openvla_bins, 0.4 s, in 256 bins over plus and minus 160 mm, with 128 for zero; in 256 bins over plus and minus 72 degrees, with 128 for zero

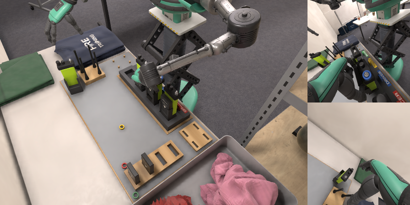R -353 -267 847, 0 62 79, -82 45 -35, 96, tips 15 -12 123, 21 106 124, 4 106 125, -13 107 122, -28 104 102. L -11 -75 860, 22 46 86, 53 68 -50, 31, tips 17 -15 111, 16 -77 108, 7 -45 63, -10 -43 56, -22 -42 51. Base. Camera 786, 0 -62 -79

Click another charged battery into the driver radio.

128 128 128 128 128 128 255 128 128 128 128 128 128 128 128 128 128 128 128 128 128 128 128 136 138 128 128 128 44 127 128 127 128 127 129 128 128 128 128 128 128 128 128 128 128 128 128
